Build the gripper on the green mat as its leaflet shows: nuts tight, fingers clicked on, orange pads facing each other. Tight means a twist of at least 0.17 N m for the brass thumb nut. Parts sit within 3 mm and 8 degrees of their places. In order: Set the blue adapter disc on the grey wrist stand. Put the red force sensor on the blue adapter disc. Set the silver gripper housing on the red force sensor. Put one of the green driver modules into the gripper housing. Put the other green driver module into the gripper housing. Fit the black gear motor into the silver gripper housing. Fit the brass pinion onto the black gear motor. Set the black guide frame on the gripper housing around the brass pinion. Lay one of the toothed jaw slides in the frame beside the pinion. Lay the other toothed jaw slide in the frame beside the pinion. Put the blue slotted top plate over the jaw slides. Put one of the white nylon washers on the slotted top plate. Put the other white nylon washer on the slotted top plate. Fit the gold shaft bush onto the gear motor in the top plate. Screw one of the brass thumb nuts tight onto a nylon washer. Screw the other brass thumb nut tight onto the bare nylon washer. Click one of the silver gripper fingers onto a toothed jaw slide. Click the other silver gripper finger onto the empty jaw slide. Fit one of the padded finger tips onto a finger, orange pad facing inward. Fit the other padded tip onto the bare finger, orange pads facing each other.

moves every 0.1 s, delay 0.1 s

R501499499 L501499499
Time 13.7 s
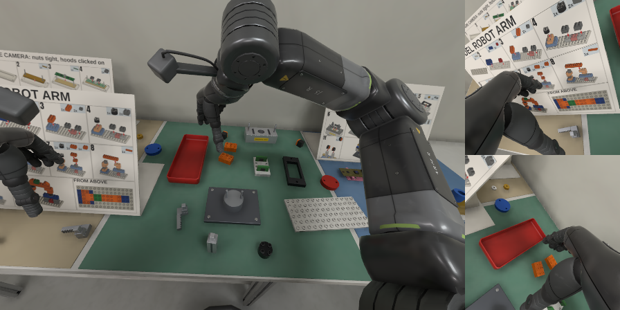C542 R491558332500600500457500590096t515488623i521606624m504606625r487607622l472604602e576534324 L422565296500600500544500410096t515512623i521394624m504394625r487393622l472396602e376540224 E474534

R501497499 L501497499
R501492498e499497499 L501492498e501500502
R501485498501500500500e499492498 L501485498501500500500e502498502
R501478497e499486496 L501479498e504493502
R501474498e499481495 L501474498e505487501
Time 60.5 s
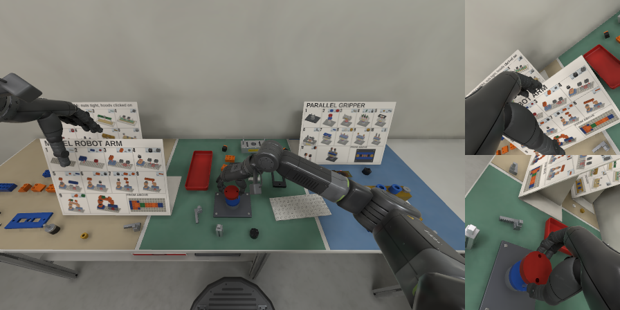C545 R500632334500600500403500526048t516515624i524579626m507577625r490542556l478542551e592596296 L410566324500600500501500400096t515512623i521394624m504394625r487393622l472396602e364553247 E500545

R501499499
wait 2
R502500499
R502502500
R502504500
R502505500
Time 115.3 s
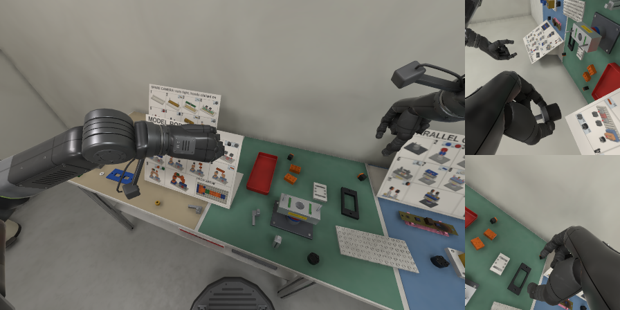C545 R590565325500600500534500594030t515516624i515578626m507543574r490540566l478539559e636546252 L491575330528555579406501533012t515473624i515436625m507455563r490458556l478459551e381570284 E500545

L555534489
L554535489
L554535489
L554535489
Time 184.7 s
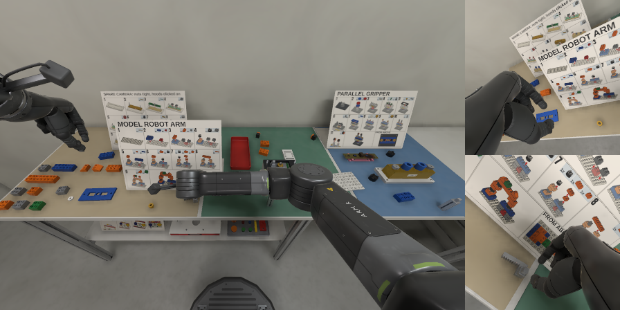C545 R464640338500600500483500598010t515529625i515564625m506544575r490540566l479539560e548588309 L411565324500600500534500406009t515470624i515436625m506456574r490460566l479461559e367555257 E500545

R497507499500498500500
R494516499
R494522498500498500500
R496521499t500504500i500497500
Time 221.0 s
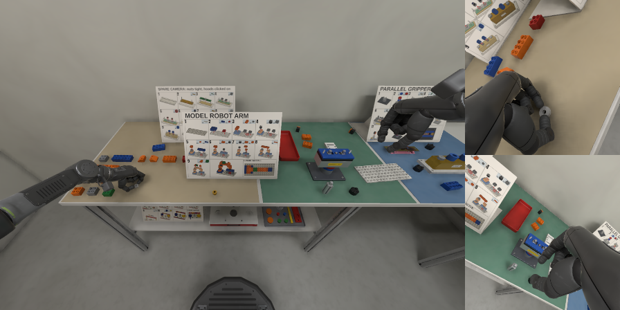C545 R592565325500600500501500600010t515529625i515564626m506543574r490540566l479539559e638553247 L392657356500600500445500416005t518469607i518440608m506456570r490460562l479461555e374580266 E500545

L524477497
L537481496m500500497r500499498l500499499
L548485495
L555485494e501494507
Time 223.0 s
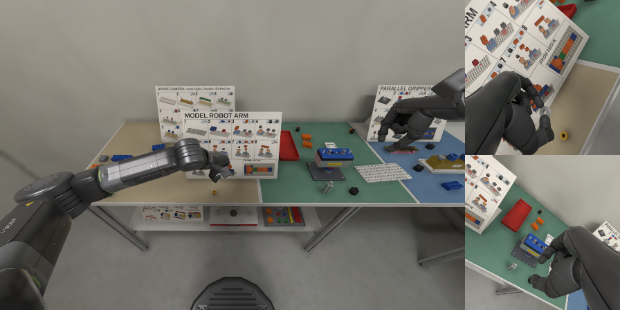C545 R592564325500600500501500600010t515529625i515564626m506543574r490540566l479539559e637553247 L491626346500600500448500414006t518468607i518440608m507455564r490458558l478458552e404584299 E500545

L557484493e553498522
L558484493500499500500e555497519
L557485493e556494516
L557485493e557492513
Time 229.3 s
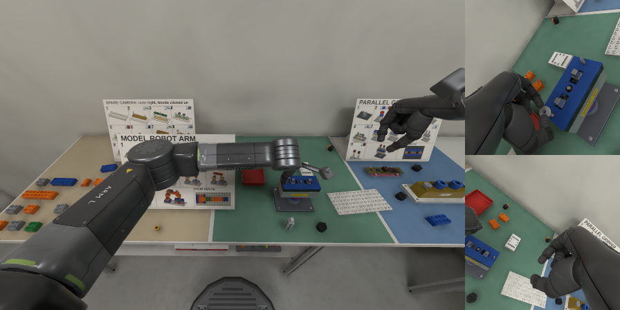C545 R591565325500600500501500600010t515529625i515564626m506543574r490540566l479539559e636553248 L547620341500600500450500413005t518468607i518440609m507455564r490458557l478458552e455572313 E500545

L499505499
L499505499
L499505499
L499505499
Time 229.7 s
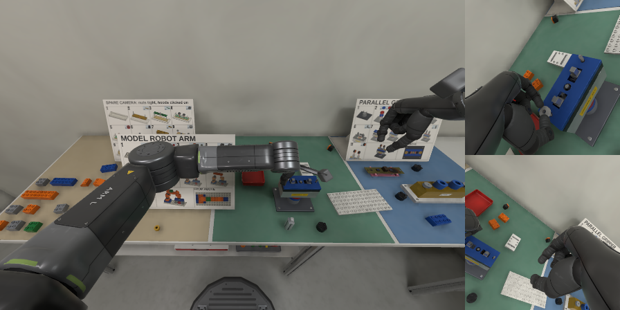C545 R591565325500600500501500600010t515529625i515564626m506543574r490540566l479539559e636553248 L547622341500600500450500413005t518468607i518440609m507455564r490458557l478458552e455574313 E500545

L499505499
L499505499
L499505500
L499505500
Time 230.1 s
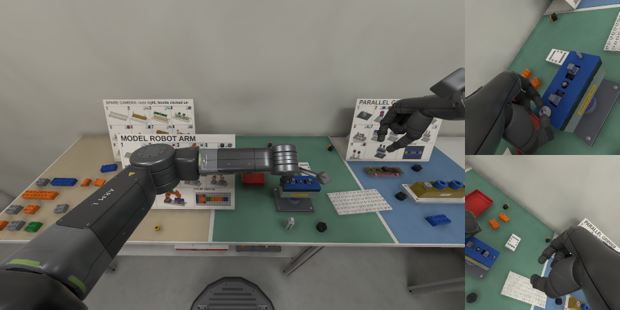C545 R591565325500600500501500600010t515529625i515564626m506543574r490540566l479539559e636553248 L547625341500600500450500413005t518468607i518440609m507455564r490458557l478458552e455575313 E500545

L499504499
hold
hold
hold
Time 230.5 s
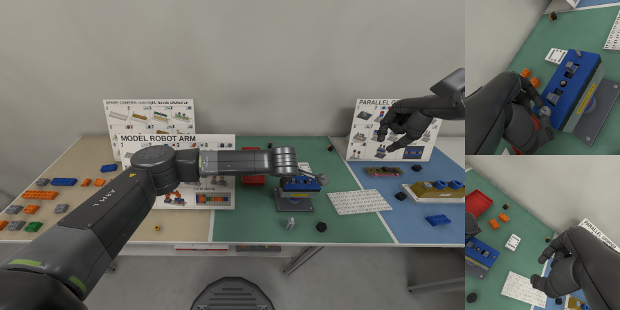C545 R591565325500600500501500600010t515529625i515564626m506543574r490540566l479539559e637553248 L547626341500600500450500413005t518468607i518440608m507455564r490458557l478458552e455576312 E500545

Rt500497501i500504501
Rt499486502i499516502
Rt499472501i499530500
Rt500465498i500535497
Rt501472496i501525496
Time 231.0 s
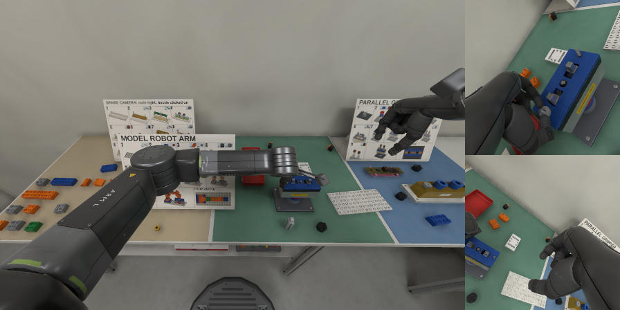C545 R591565325500600500501500600031t514516627i514580628m506543574r490540566l479539559e637553248 L547626341500600500450500413005t518468607i518440608m507455564r490458557l478458552e455576312 E500545

hold
hold
hold
hold
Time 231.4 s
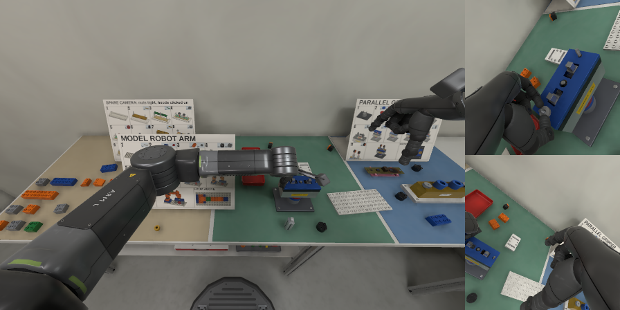C545 R591565325500600500501500600071t515489623i515605624m506543574r490540566l479539559e637553248 L547626341500600500450500413005t518468607i518440608m507455564r490458557l478458552e455576312 E500545

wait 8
Lt499499499i500503499
Lt500501500i500501500
Li500499500
Lt500502500i500498500
Lt500503500i499497500
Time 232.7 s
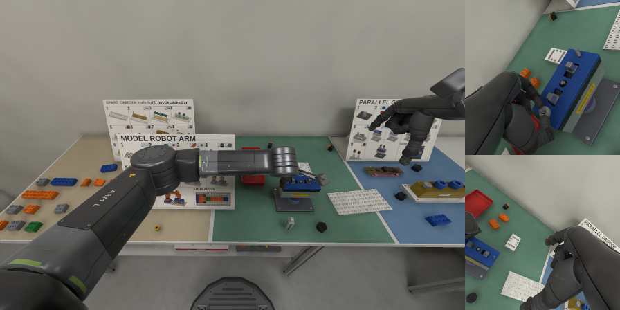C545 R591565325500600500501500600071t515488623i515605624m506543574r490540566l479539559e636553248 L547626341500600500450500413006t518469607i518440608m507455564r490458557l478458552e455576312 E500545

Lt500503500i499496500
Lt499505500i499494500m500501504r500500502l500502502
Lt499503500m500501507r500503504l500501503
Lm500501507r500502506l500500504
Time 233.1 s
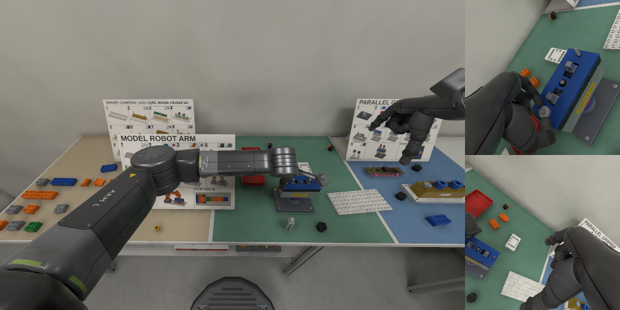C545 R591565325500600500501500600071t515488623i515605624m506543574r490540566l479539559e636553248 L547626341500600500450500413012t518473607i517435608m507456565r490458557l478459552e455576312 E500545

Lm500500505l500500503
Rt500512502i500489502 L498493500m500500503r500500504l500500503
Rt500516501i500483499 L497483499m500500502
Rt500516496i500484496 L489474498r500500502
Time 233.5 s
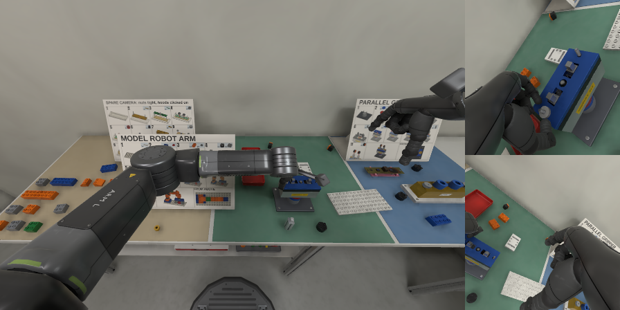C545 R591565325500600500501500600068t515490623i515603624m506543574r490540566l479539559e636553248 L547626341500600500450500413015t517474607i517432608m507457573r490460564l478460557e455576312 E500545

Rt500512490i500488489 L476472496l501500501e478484506
Rt501512483i501489484 L462474495r500500501
Rt501510487i501489488 L452476494l500501501
Rt500512492i501490494 L447478493l500501501
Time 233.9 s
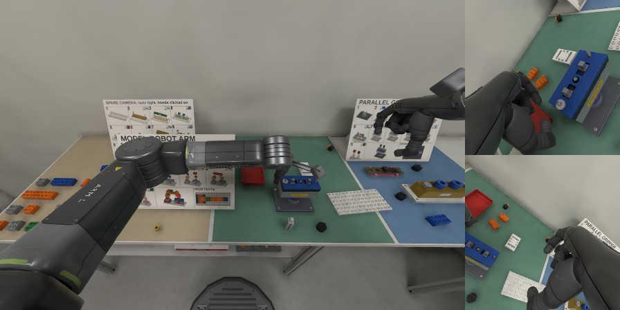C545 R591565325500600500501500600037t516511615i516581614m506543574r490540566l479539559e636553248 L539616340500600500450500413015t517474607i517432608m506457574r490460566l479460558e446571314 E500545

Rt499502499i499501500 L446478493
Rt500506498i501496498m500500499r500500498l500500499 L446478493e450488494
Rt501503499i501496499m500500501r500501500l500499500 L446479493e451485491
L446479493
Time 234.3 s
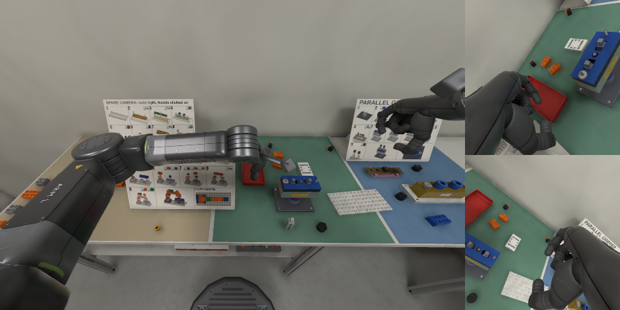C545 R591565325500600500501500600025t516519607i516575608m506543574r490540566l479539559e637553248 L519608337500600501450501413015t517474607i517432608m506457574r490460566l478461559e427568313 E500545

Rt500502500m500500501r500500501l500500501 L446478493
L446478493
Ri500498500m500500499 L446478493
Rt500504499i500495499m500500497r500500498l501500498 L445479493
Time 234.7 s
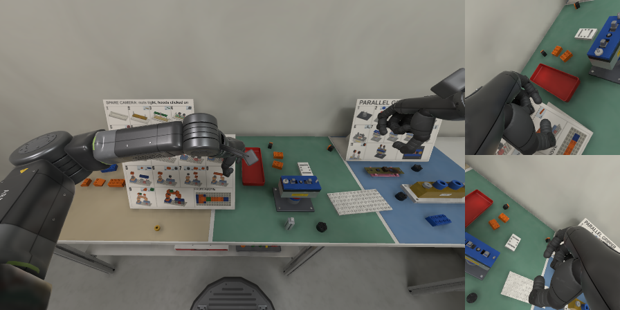C545 R591565325500600500501500600018t517523606i517570607m506543575r490540566l478539560e637553247 L498599334500600500450501413015t517474607i517432608m506457574r490460566l478461559e407563307 E500545

Rt501500500i500499500m500500499r499500500l501500500 L446479493e453488468
Rt501500500i500502500m500500501 L446479493e455487464
Rr500500501l500500501 L446478493e459486461
L446478493
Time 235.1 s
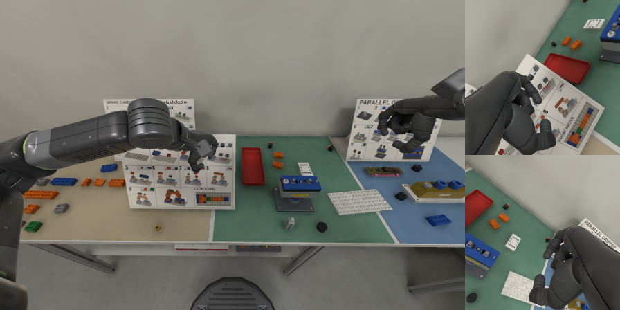C545 R592565325500600500501500600016t517525606i517568607m506543573r490540566l479539559e637553247 L478591332500600500450501413015t517474607i517432608m506457574r490460566l478461559e389559294 E500545

L447479493
L447479493
L446478493
L446478494
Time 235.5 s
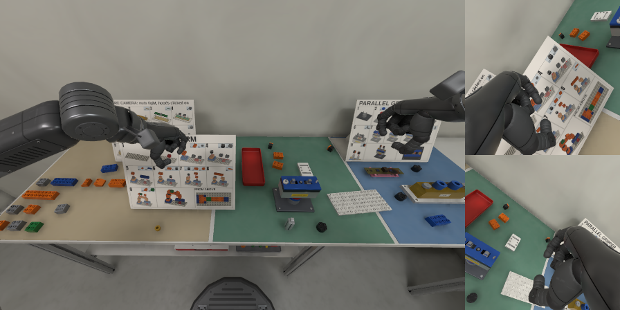C545 R592565325500600500501500600017t517524606i517570607m506543574r490540566l479539560e637553247 L457584329500600500450500413015t517474607i517432608m506457574r490460566l478461559e375556277 E500545

L446479494
L447479494
L447479494
L448479494
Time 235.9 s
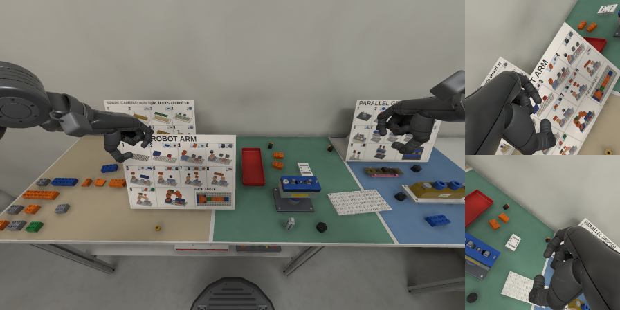C545 R592565325500600500501500600017t517524606i517570607m506543574r490540566l479539560e637553247 L436575327500600500450501413015t517474607i517432608m506457574r490460566l478461559e366554259 E500545

L450480494
L454482495
L461485496
L474489497
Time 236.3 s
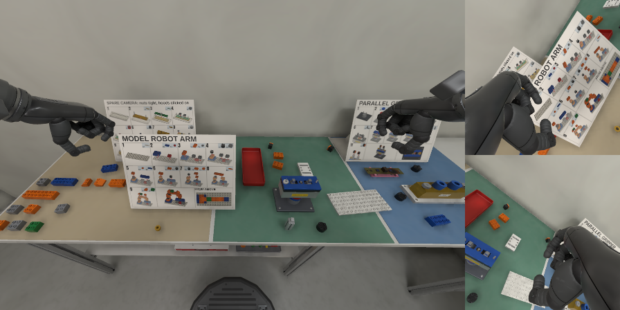C545 R592565325500600500501500600017t517524606i517570607m506543574r490540566l479539560e638553247 L416567324500600500450501413015t517474607i517432608m506457574r490460566l478461559e364552246 E500545

L487494499
hold
hold
hold
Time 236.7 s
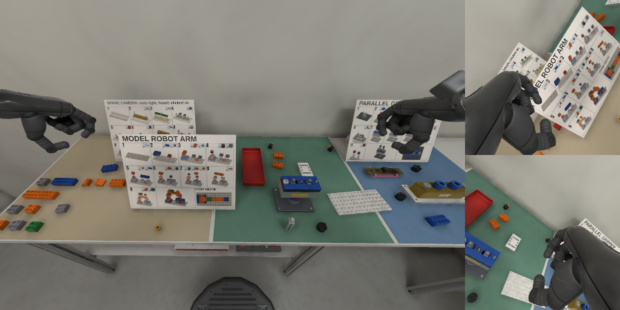C545 R592565325500600500501500600017t517524606i517570607m506543574r490540566l479539560e638553247 L409565323500600500450500414015t517474607i517432608m506457574r490460566l478461559e363552243 E500545

hold
hold
L501500501
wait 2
L500500501
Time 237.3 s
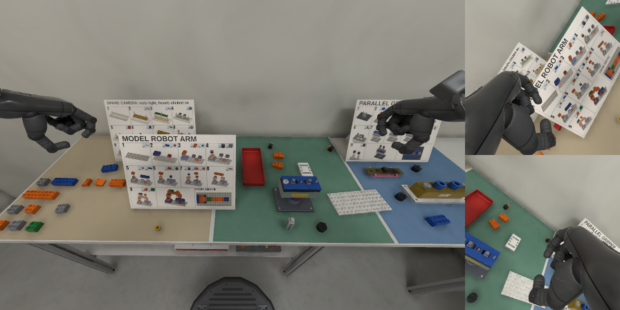C545 R592565325500600500501500600017t517524606i517570607m506543574r490540566l479539560e638553247 L410565323500600500450500413015t517474607i517432608m506457574r490460566l478461559e363552243 E500545

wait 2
B500500503
B501501511
B503502524
L500500501 B505504536
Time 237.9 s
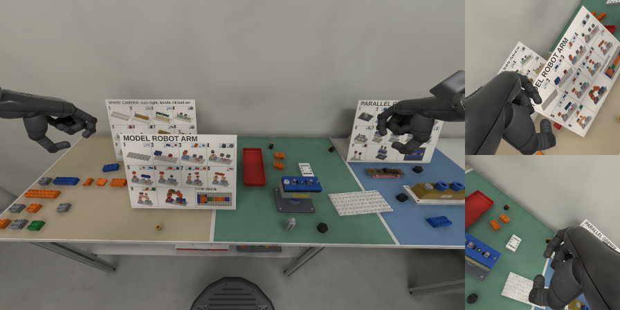C545 R592565325500600500501500600017t517524606i517570607m506543574r490540566l479539560e637553247 L409565323500600500450500413015t517474607i517432608m506457574r490460566l478461559e363552243 E500545

B506505548
B506506557
B507507566
B508507572
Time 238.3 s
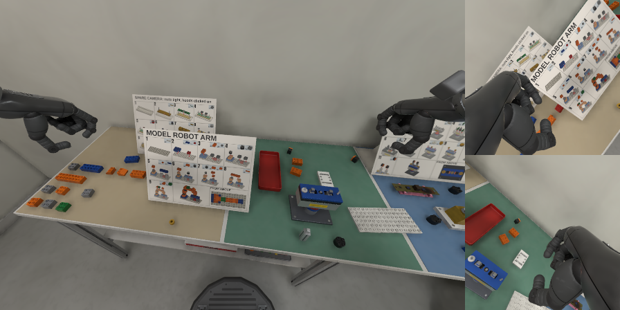C545 R592565325500600500501500600017t517524606i517570607m506543574r490540566l479539560e637553247 L410565323500600500450500413015t517474607i517432608m506457574r490460566l478461559e363552243 E500545

B509507577
B509508579
B509508578
B508508575
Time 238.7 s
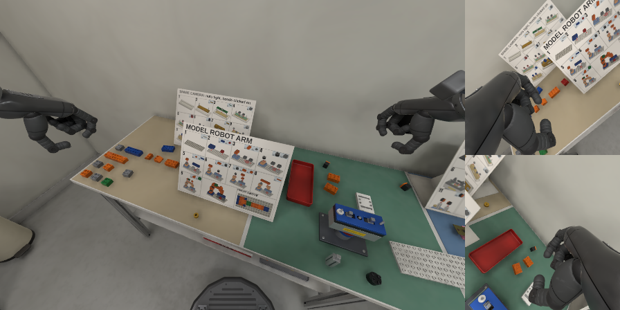C545 R592565325500600500501500600017t517524606i517570607m506543574r490540566l479539560e637553247 L410565323500600500450500413015t517474607i517432608m506457574r490460566l478461559e363552243 E500545

B508507571
B507507564
B506506555
B505505545
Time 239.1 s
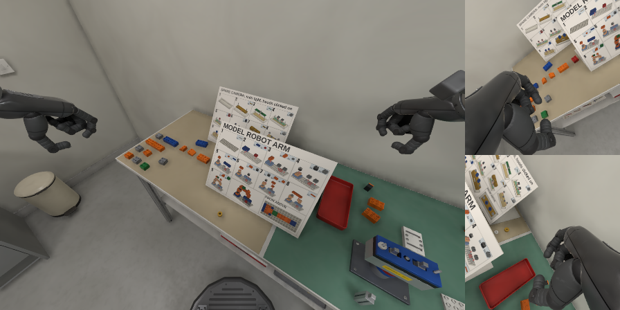C545 R592565325500600500501500600017t517524606i517570607m506543574r490540566l479539560e638553247 L410565323500600500450500413015t517474607i517432608m506457574r490460566l478461559e364552243 E500545

B504503534
B503502522
hold
hold
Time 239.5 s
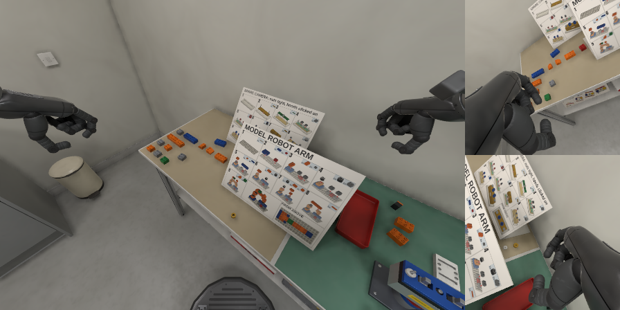C545 R592565325500600500501500600017t517524606i517570607m506543574r490540566l479539560e638553247 L410565323500600500450500413015t517474607i517432608m506457574r490460566l478461559e364552243 E500545

hold
hold
hold
hold
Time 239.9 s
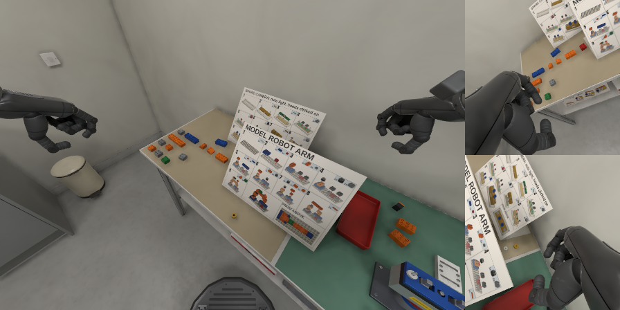C545 R592565325500600500501500600017t517524606i517570607m506543574r490540566l479539560e637553247 L410565323500600500450500413015t517474607i517432608m506457574r490460566l478461559e363552243 E500545

R498510509501493499500
R497522517501486498500
R496533525502479497500
R495539530503475497500
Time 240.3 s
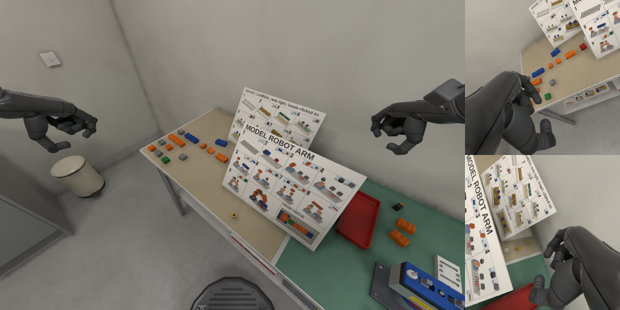C545 R591569328501600501492499600017t517524606i517570607m506543574r490540566l479539560e638553247 L410565323500600500450500413015t517474607i517432608m506457574r490460566l478461559e363552243 E500545

R494545534503471497500
R493548537503469496500
R493550539504468496500
R493551539504467496500
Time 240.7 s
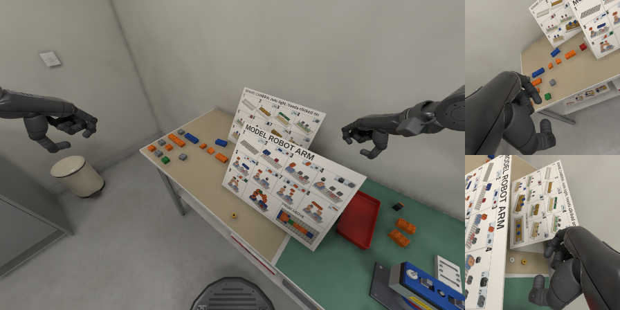C545 R589585340505600505456498590017t517524606i517570607m506543574r490540566l479539560e637557252 L410565323500600500450500413015t517474607i517432608m506457574r490460566l478461559e363552243 E500545

R493551539504467496500
R493551539504467496500
R493551538504467496500
R494552536504466496500e473525543
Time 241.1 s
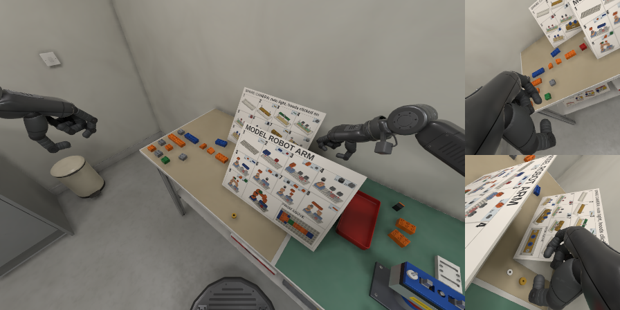C545 R586606356506599512421497562017t517524606i517570607m506543574r490540566l479539560e631566266 L410565323500600500450500413015t517474607i517432608m506457574r490460566l478461559e363552243 E500545

R495554528505466496500
R497556519505467497500
R499556509505469498500
R501552502505472499500
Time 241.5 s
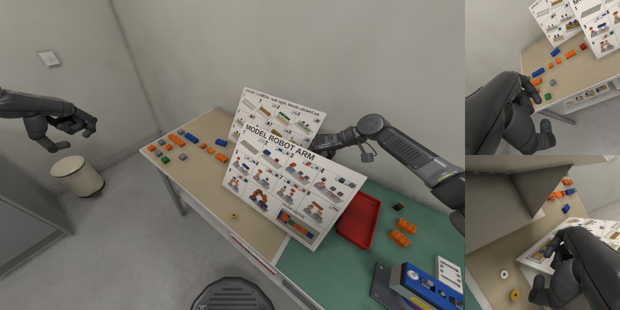C545 R584627367503598519402499521017t517524606i517570607m506543574r490540566l479539560e620576281 L410565323500600500450500413015t517474607i517432608m506457574r490460566l478461559e363552243 E500545

R502543499505477499500
R501534499504482500500
R500519499502489500500
hold
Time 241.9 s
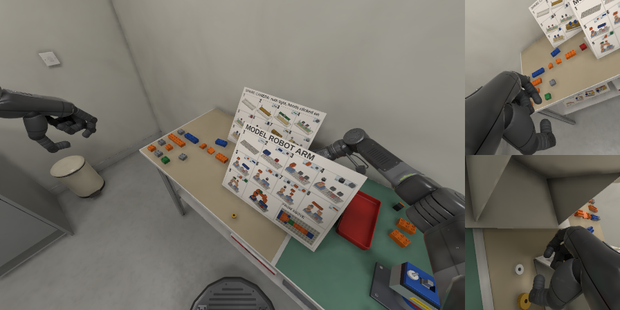C545 R584645369496597525401499488017t517524606i517570607m506543574r490540566l479539560e611584288 L410565323500600500450500413015t517474607i517432608m506457574r490460566l478461559e363552243 E500545

hold
hold
hold
hold
R501499499
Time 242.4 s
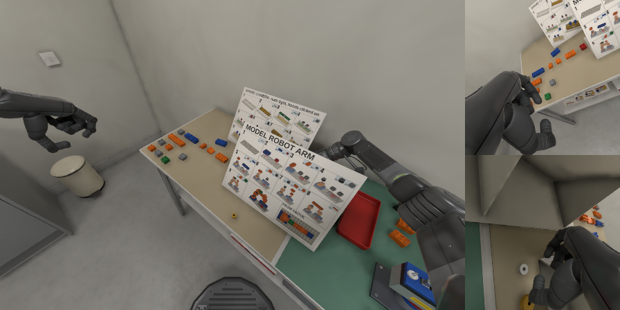C545 R584647368496597525401500484017t517524606i517570607m506543574r490540566l479539560e609585289 L410565323500600500450500413015t517474607i517432608m506457574r490460566l478461559e364552243 E500545

hold
R501499499
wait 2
R501508499
R501517499
R500523499
R500521499t500503500i500498500
